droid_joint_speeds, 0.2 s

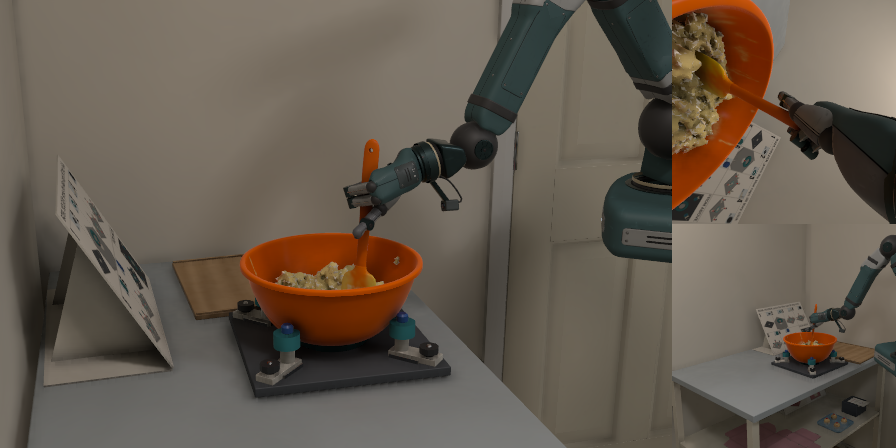R joints -40 26 127 -48 -77, 536 364 246, 95 3 -32, -2 100 2, 0, tips 65 96 79, 23 47 57, 5 45 53. Torso joints 712. Base. Camera 29 1611 606, 36 -89 -28, -93 -38 0

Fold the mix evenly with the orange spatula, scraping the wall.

[0.23, 0.12, -0.16, 0.04, 0.01, 1.00, 0.000, 0.000, 0.000, 0.000, 0.000, 0.000, 0.000, 0.000, 0.000, 0.000, 0.000, 0.000, 0.00]
